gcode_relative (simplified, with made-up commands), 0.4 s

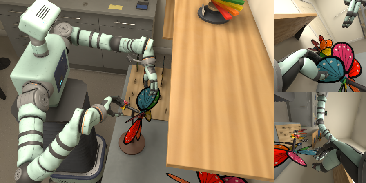R 416 -284 1281, 70 22 -67, -8 97 23, 26, tips 13 20 104, 20 59 106, 5 58 105. L 526 -141 1234, -7 -34 -94, -51 82 -26, 26, tips 13 -20 104, 20 -58 105, 5 -59 105. Base. Camera 480 -810 1994, -1 66 -75, 100 5 3

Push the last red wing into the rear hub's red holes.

T1 G91 G1 X0.0 Y0.0 Z0.0 A0.0 B0.0 C0.0 S25.6
T2 G91 G1 X6.5 Y24.6 Z58.0 A0.4 B0.5 C1.5 S26.3
